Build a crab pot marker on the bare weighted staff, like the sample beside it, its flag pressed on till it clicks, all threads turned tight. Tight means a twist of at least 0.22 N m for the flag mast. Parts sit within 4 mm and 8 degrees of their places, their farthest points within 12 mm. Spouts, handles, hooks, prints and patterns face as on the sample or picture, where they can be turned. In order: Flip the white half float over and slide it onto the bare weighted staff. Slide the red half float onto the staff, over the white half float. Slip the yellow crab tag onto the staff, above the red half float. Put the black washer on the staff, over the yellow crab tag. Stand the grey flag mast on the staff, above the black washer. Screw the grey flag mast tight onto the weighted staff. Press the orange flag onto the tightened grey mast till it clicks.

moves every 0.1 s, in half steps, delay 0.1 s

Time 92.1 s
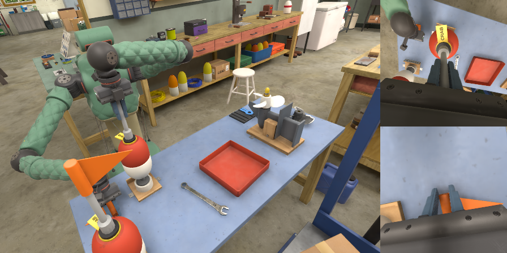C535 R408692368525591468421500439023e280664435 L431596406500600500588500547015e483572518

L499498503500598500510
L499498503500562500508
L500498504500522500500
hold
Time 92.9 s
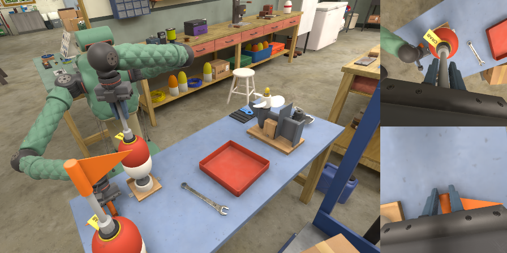C535 R408692368525591468421500439023e280664435 L431597406500600500600500505023e484574517

L499498503500398500500
L501498502498398501500e489488497
L499498503498396501500
L500496504500396500500
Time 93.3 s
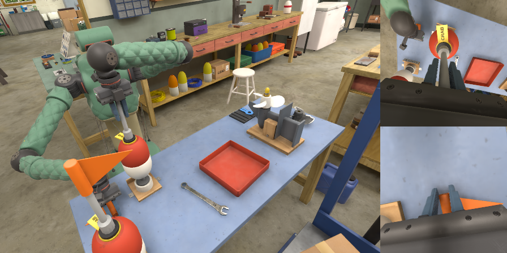C535 R408692368525591468421500439023e280664435 L431597406500600500570500572023e483570519

L500496504500398500500
L501496502500398500500
L501496502500398500500e485488495
L499498503500398500500
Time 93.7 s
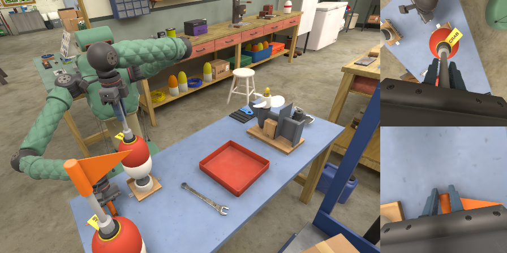C535 R408692368525591467421500439023e280664435 L431596406500600500499500600023e482566520

L500496504498396501500
L500498504498396501500
L502496503500398500500e481484496
L499496503500398500500
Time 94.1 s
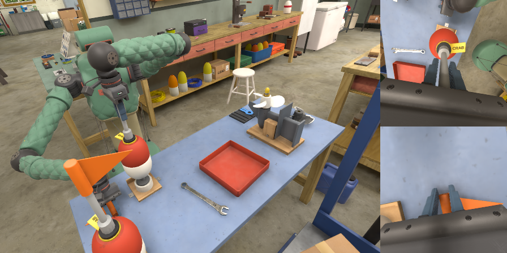C535 R408692368525591468421500439023e280664436 L431596406500600500429500570023e481561522

L499496503500396500500
L499498503500398500500
L501498502500398500500e477484493
L502496503500396500500
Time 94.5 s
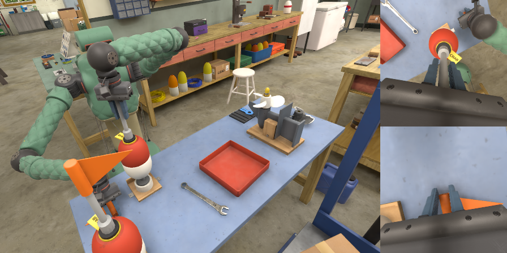C535 R408692368525591468421500439023e280664436 L431597406500600500400500501023e478556524

L500494504498398501500
L499496503500400500500
L501498502500398500500e473484491
L501498502500396500500
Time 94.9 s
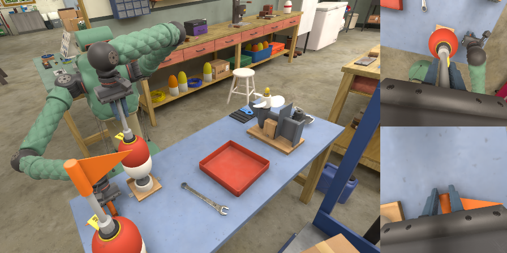C535 R408692368525591467421500439023e280664435 L431596406500600500428500431023e475550526

L500496504500396500500
L500496504500398500500
L502498503500404500500e469484491
L501500502500440500500
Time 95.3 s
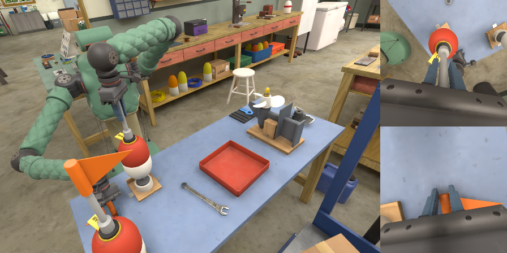C535 R408692368525591468421500439023e280664435 L431596406500600500497500400023e470543528

L499504503500480500500
L501510502
L502514503
L502514503
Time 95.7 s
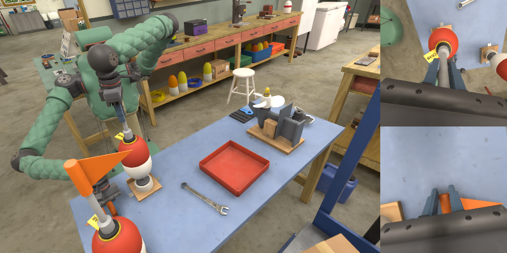C535 R408692368525591468421500439023e280664435 L431598406500600500524500403023e468541529

L502518503500500500487
hold
hold
hold
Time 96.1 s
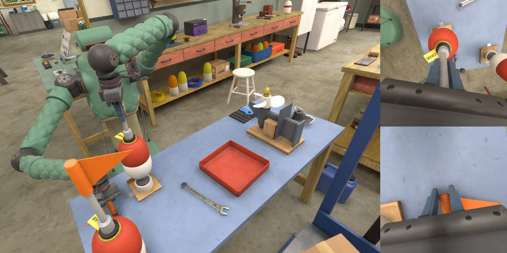C535 R408692368525591468421500439023e280664436 L431598406500600500524500403016e468541528

hold
L503518501497502499494
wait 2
L504518502497546499500
L504520502497590499500
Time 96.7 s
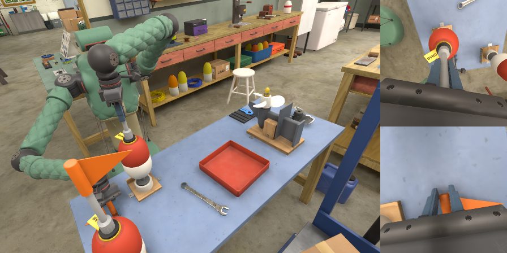C535 R408692368525591468421500439023e280664436 L431598406500600500524500403015e468541528

L503520501497606499500
L503520501497610499500e523548476
L503520501498612501500e521548477
L503520501498610501500e523550476
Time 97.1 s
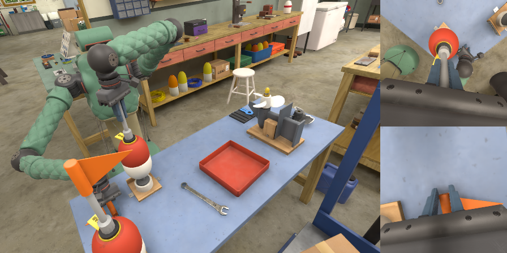C535 R408692368525591467421500439023e280664435 L431598406500600500453500412015e473548526

L503520501498610501500e523552476
L501520502498610501500e519550478
L501520502498610501500e517550478
L501520502498612501500e517550478
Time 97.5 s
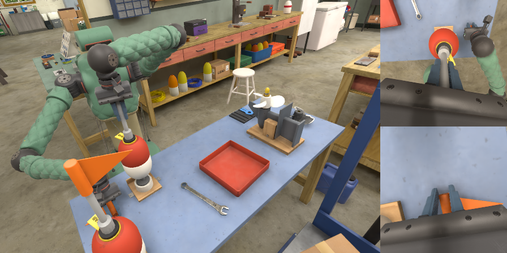C535 R408692368525591468421500439023e280664436 L431598406500600500404501474015e477554524

L501520502498612501500e516550476
L501520502498610501500e514548477
L500520500500610500500e511548476
L500520500500610500500e509546478
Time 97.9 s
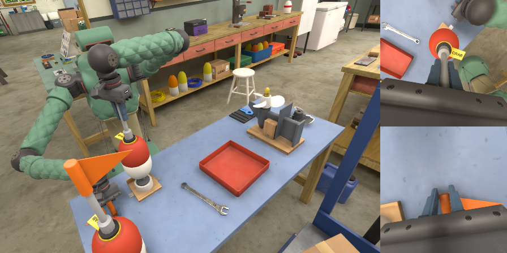C535 R408692368525591468421500439023e280664435 L431598406501600500415501552015e480560522

L501520502501612502500e508544479
L501520502500612500500
L501520502500612500500
L501520502500612500500
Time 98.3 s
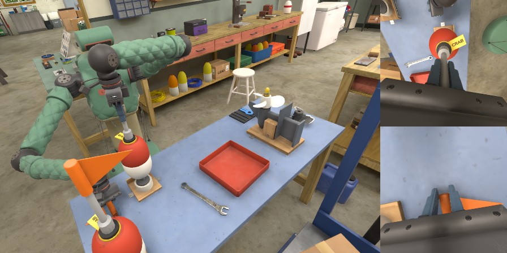C535 R408692368525591468421500439023e280664435 L431598406500600499479501598015e482565521

L499520503500610500500
L499520503500606500500e502536480
L501520502500592500500
L501520502500572500500
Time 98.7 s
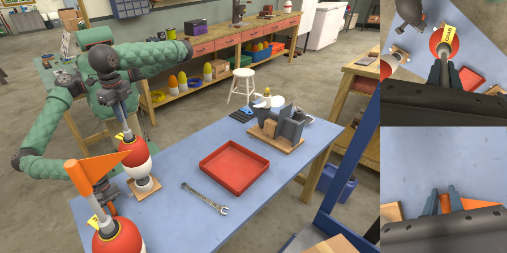C535 R408692368525591468421500439023e280664435 L431598406500600499556501583015e483570519

L501520502500552500500
L499520503500538500500
L502520503500524500500
hold
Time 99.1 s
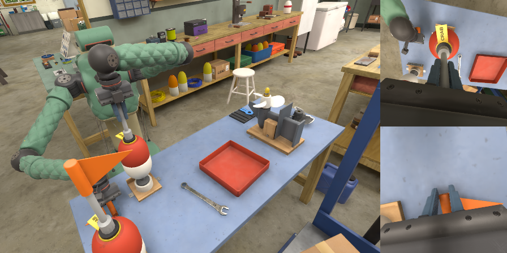C535 R408692368525591468421500439023e280664436 L431598406500600500585501553015e484573518

hold
L501516502
L501514502
L502508503
L502502503
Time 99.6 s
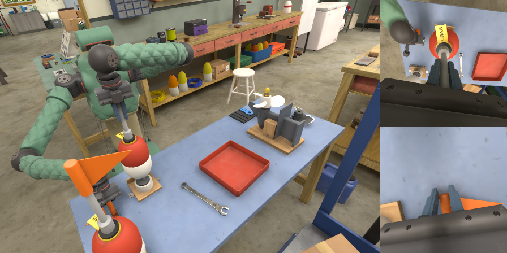C535 R408692368525591468421500439023e280664436 L431598406500600500586500550015e484573518

L502500503
L502498503500498500500
L502496503500486500500
L502496503500474500500
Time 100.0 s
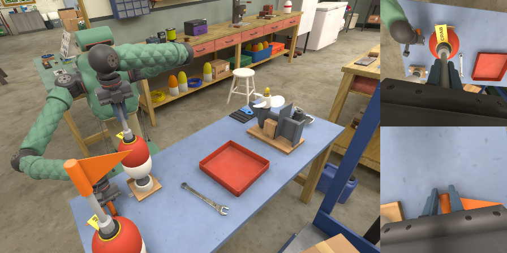C535 R408692368525591468421500439023e280664435 L431598406500600500585501552015e484573518

L500496504500480500500
hold
L500496504500498500500
hold
L500496504500500500510
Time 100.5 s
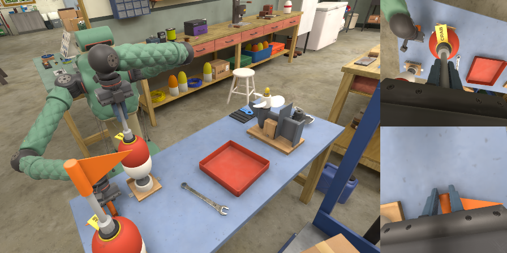C535 R408692368525591468421500439023e280664435 L431598406500600499579501561015e484572518

L500496504500500500507
hold
hold
hold
